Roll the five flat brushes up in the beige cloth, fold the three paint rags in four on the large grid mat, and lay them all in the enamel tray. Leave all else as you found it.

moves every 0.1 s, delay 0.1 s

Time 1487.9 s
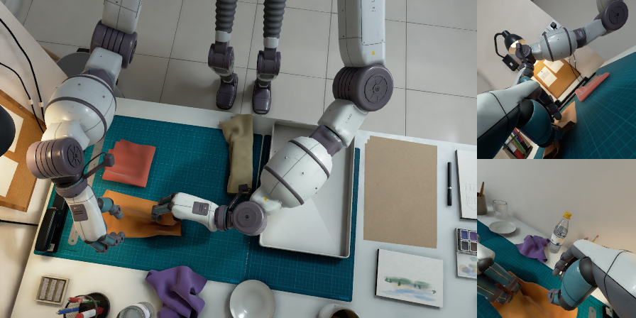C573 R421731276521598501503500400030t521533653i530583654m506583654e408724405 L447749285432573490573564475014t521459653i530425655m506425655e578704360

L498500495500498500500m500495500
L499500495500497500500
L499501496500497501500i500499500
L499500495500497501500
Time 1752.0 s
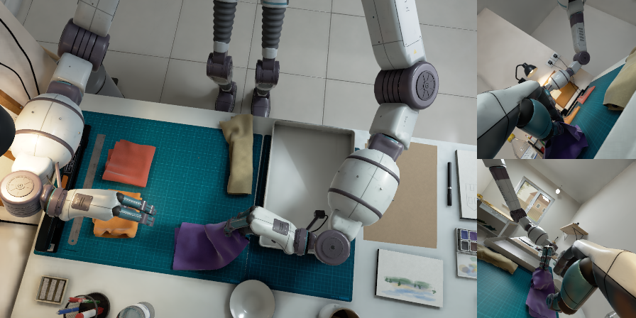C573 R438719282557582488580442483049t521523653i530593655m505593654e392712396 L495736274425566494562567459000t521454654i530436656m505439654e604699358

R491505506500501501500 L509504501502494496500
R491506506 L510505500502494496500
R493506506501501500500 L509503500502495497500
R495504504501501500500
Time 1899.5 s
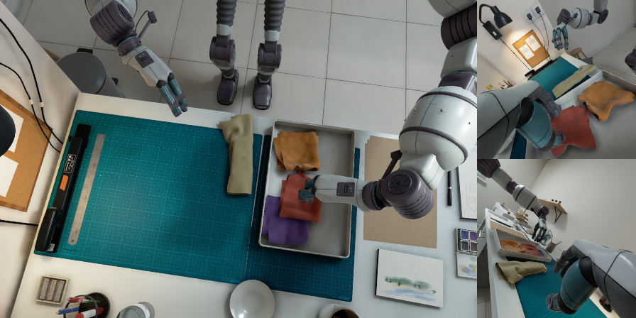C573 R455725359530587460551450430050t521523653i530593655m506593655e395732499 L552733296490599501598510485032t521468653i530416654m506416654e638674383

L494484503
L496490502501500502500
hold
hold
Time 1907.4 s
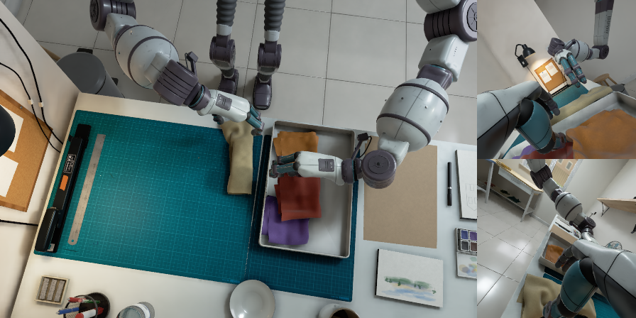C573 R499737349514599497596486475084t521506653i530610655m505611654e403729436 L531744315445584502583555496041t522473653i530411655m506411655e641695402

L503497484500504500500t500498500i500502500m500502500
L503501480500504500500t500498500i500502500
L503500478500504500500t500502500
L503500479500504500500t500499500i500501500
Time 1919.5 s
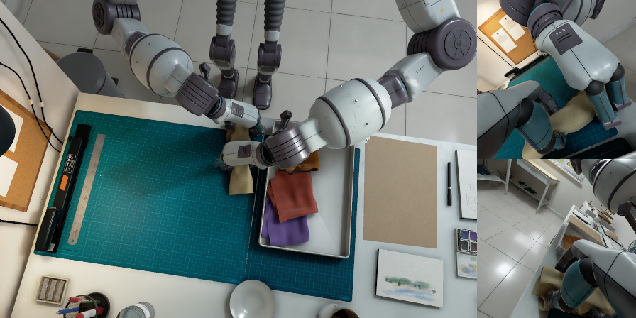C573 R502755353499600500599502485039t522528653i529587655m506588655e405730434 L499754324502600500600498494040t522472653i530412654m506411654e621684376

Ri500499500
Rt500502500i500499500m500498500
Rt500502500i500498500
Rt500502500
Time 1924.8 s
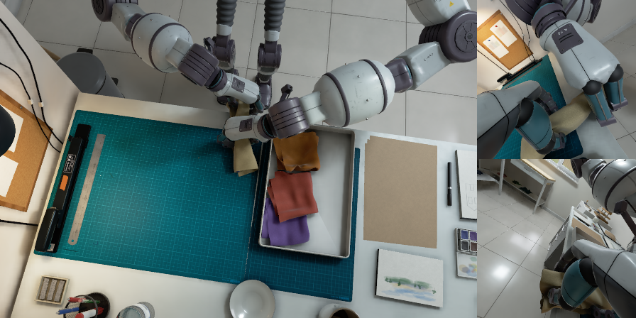C573 R503755372502600500597498477028t522534653i529582655m506583655e401734451 L501754342502600500600498494040t522472653i530412654m506411654e629684381

R497503502498501493500
R498502501498501494500t500498501i500502500m500501500
R498503502499501493500t500494501i500506500m500504500
R497502501498501493500t500497501i500503500m500502500
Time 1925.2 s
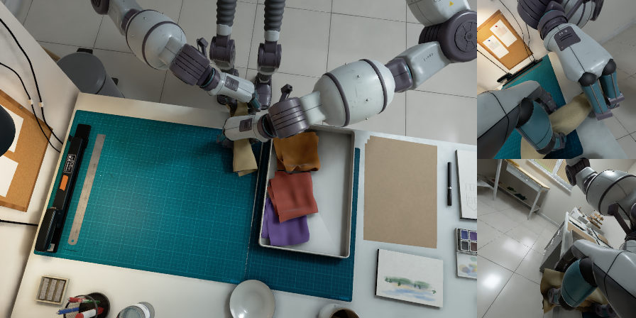C573 R502756372511599497596489476028t522534653i529582655m506583655e398734458 L501753342502600500600498494040t522472653i530412654m506411654e629684381

R497503501498501492500t500496500i500504500m500504500
R498503501497502492500t500498500i500501500m500501500
R499504501498502491500t500496500i500502500m500502500
R499504501497502491500t500498500
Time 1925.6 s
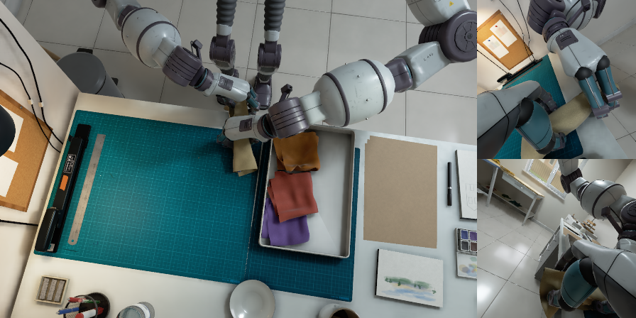C573 R502756372520598495595479475037t521530653i529587655m506587655e396734465 L501753343502600500600498494040t522472653i530412654m506411654e629684381

R498504500497501491500t501497500i500502500m500501500
R498504501497501491500m500501500
R498504501497502491500t501497500e503502520
R498504501497502491500m500501500
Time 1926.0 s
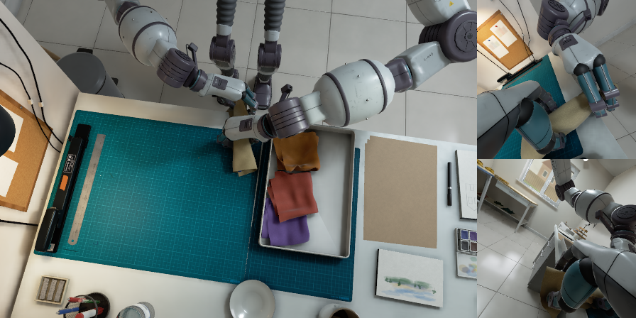C573 R502758373534593490590464474041t521527653i529589655m506589655e395734472 L501753343502600500600498494040t522472653i530412654m506411654e629684381

R499504501497502491500
R499505500497502491500t501498500i500501500m500501500
R500505500498502491500 L500500500
R499505500498502491500
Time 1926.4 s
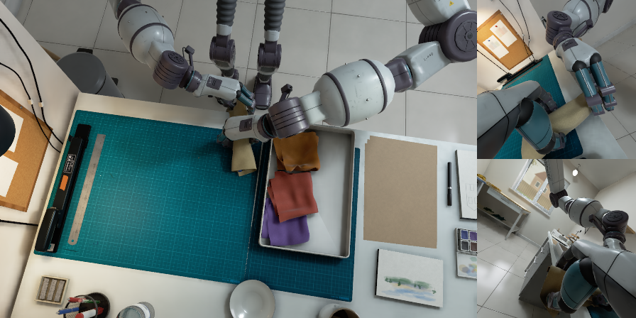C573 R501759373544589485585454474043t521526653i529589655m506590655e396735480 L501753343502600500600498494040t522472653i530412654m506411654e629684381

R499504501497501491500t500499500
R500504501497501492500t500500501i500499500m500499500
R501504500497501492500t500502500i500498499
R502504500497502492500i500498500m500498500
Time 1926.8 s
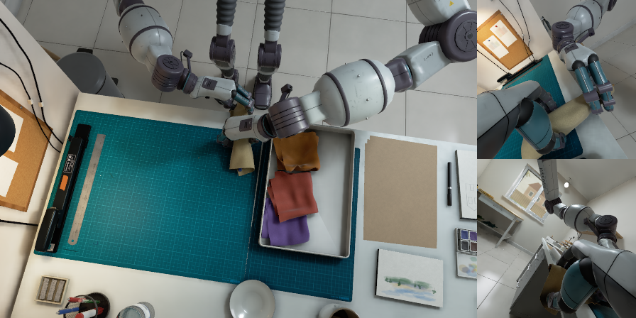C573 R501760373555581481577441474043t521526653i529590655m506590655e399736485 L501753343502600500600498494040t522472653i530412654m506411654e629684381

R501504500497502492500t500501500i500498500
R501504500497502492500m500498499
R501503500497501492500i500498500m500498499
R502504500497501492500t500501500m500497499
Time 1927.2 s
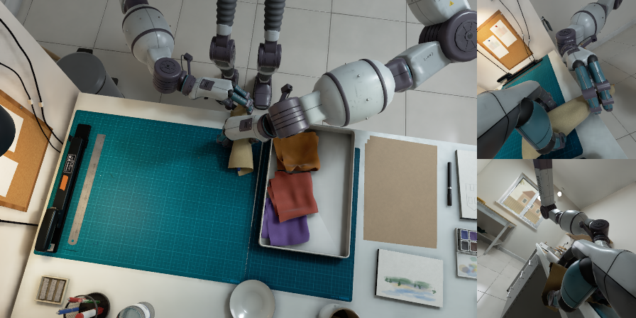C573 R502761372564573476569432475038t521529653i529588654m506589655e404738491 L501753343502600500600498494040t522472653i530412654m506411654e629684381

R501504500497501492500
R502504500498501492500m500498500
R501502500499501495500
Rt500499500
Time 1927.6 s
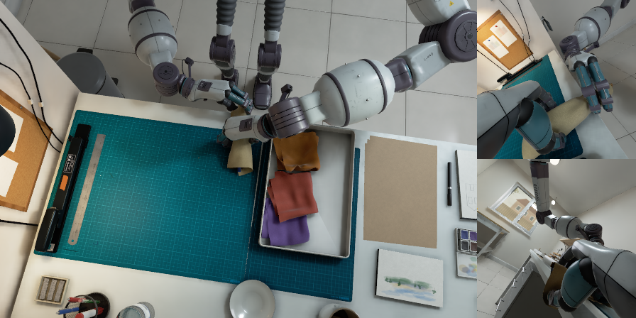C573 R503761372571565472560424477035t521531653i529586654m506588654e410741495 L501753343502600500600498494040t522472653i530412654m506411654e629684381

hold
Rt500498501
hold
Rt501499500i500499500m500498500
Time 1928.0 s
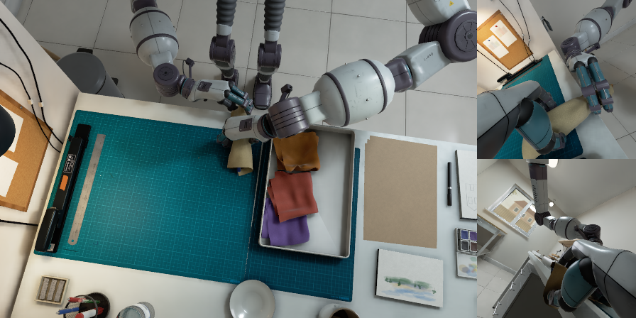C573 R503762372572563472559423477035t521531653i529586654m506588654e411741495 L501753343502600500600498494040t522472653i530412654m506411654e629684381

R501500499499501499500t501501500i500498500m500497500
R502500499
R503500499499501498500
R502499499500501498500t500501500i500499500
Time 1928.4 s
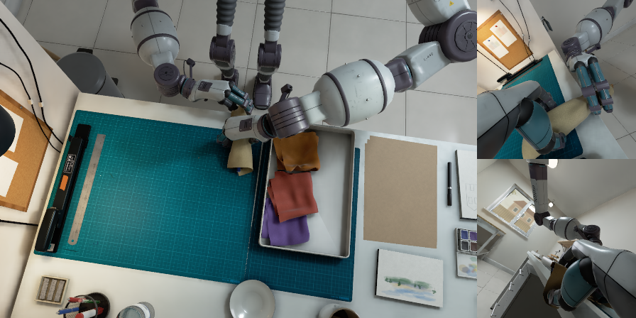C573 R503761372572563471558422477033t521532653i529585654m506586655e412741496 L501753343502600500600498494040t522472653i530412654m506411654e629684381

R502499499500501498500i500498500m500498500
R503499499499501498500
R503500499499502498500t500501500
R502500500m500498499
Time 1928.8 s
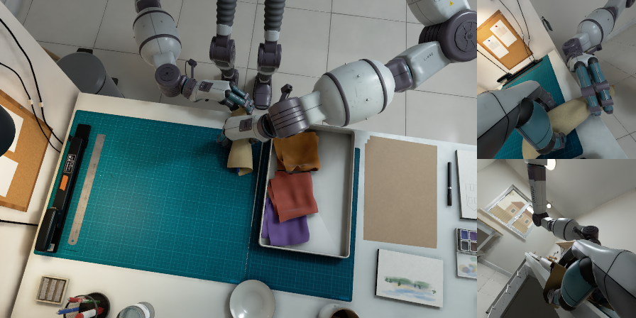C573 R504761371574560469556420477030t521533653i529583654m506584655e415742496 L501753343502600500600498494040t522472653i530412654m506411654e629684381

R502499500t500501500i500499500
hold
R501498499500501501500t500501500
Rm500499500
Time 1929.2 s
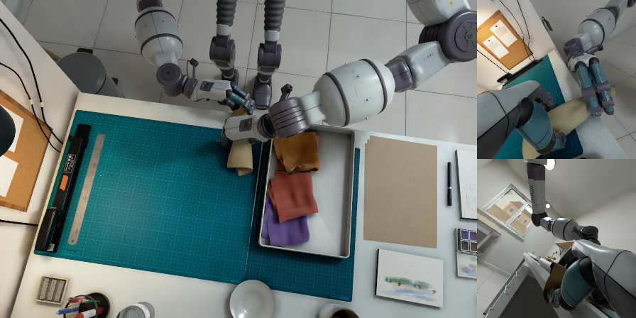C573 R505761371573560468555420476028t521534653i529582654m506583654e416742497 L501753343502600500600498494040t522472653i530412654m506411654e629684381

R501498500501500501500
R501499500501500501500t500501500i500499500m500499500
Rm500499500
R500499500500501501500
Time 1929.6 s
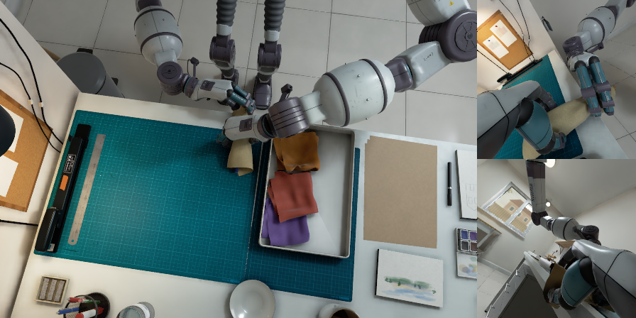C573 R505760371572561468556421475027t521534653i529581654m506582654e415742497 L501753343502600500600498494040t522472653i530412654m506411654e629684381

R500499500501501502500t500501500m500498500e494497499
R501498499i500499500e493497498
Rt500501500
R501499500500500501500t500501500
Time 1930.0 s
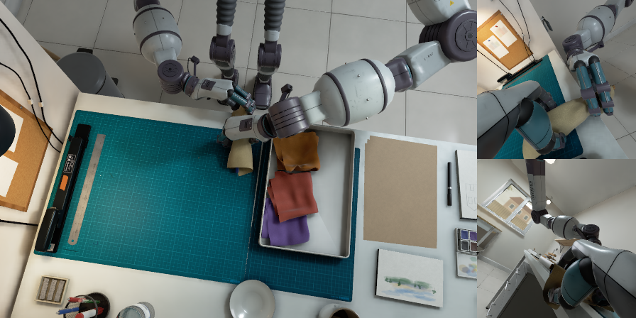C573 R505759371571563468557422474025t522535653i529580654m506581654e413741496 L501753343502600500600498494040t522472653i530412654m506411654e629684381

Rm500499500
R500499500500500500500t500501500i500499500
R500500500
R500500500500500499500t500502500m500499500
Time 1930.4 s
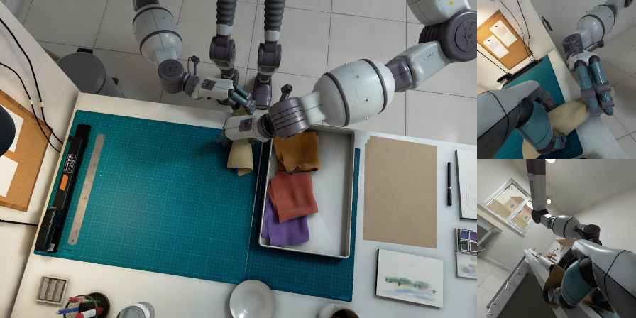C573 R505759371570563468558423474023t522536653i529579654m506580654e412741496 L501753343502600500600498494040t522472653i530412654m506411654e628684381

hold
Ri501499500m500499500
Rm500499500
R501500500499500499500t500501500i500499500
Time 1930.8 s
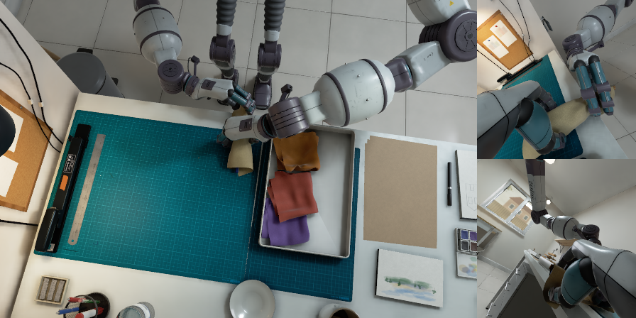C573 R505759371571563468557422474021t522537653i530579654m506580654e413741496 L501753343502600500600498494040t522472653i530412654m506411654e628684381

Ri500499500m500498500
Rt500502500
Ri500499500
Ri500499500
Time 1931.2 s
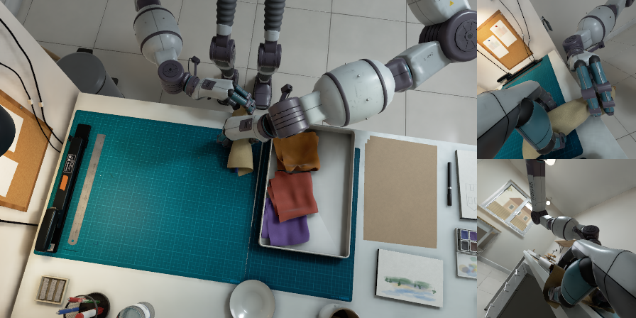C573 R506759371571562467557422475020t522538653i530578654m506578655e414742497 L501753343502600500600498494040t522472653i530412654m506411654e628684381

R500500500500500499500t500502500i500498500m500498500
hold
hold
Rt500502499i500499499m500498499
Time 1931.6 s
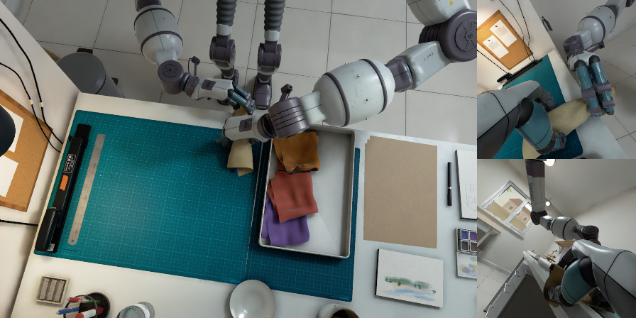C573 R506759371572561467556421475017t522539653i530576654m506577655e414742497 L501753343502600500600498494040t522472653i530412654m506411654e628684381

hold
Ri500499500
hold
Lt500499500i500501500
R500498500500500501500t500502500i500499500m500498500 Lt500498500
